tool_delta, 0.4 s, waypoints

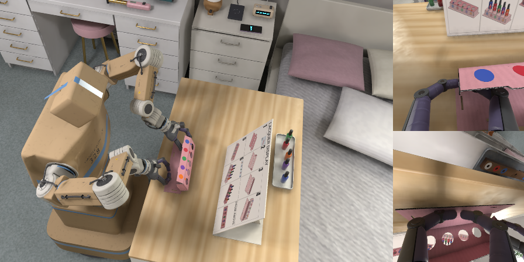R -39 1398 746, 64 72 25, -15 -20 97, 5, tips 0 -11 130, 0 11 130. L 47 1376 883, 72 68 -12, -19 2 -98, 0, tips 0 9 129, 0 -5 130. Base. Camera 1404, 4 82 57, 100 -5 0

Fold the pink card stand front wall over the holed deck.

R504498506499501500510t500490508i500500500 L513502496500494500500t500491494i500518487 B500500500
